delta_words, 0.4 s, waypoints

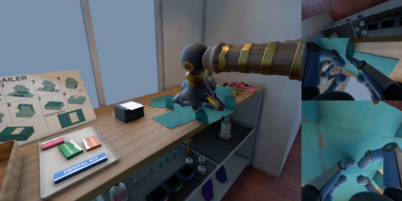R 275 289 780, -26 95 -15, -97 -25 5, 10, tips 0 5 176, 34 0 132, 0 34 132, -34 0 132. L 195 232 575, 24 79 57, -31 62 -72, 14, tips 0 -1 178, 34 0 132, 0 -34 132, -34 0 132. Base. Camera 305, -2 30 95, 100 6 0

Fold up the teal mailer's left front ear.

R right 2 down 12 near 2 tipright 1 open 27t500473512i500500500m500500500r501500501 L down 1 tipaway 0 open 2t500502501i500500500m500500501r500500500 B500500500
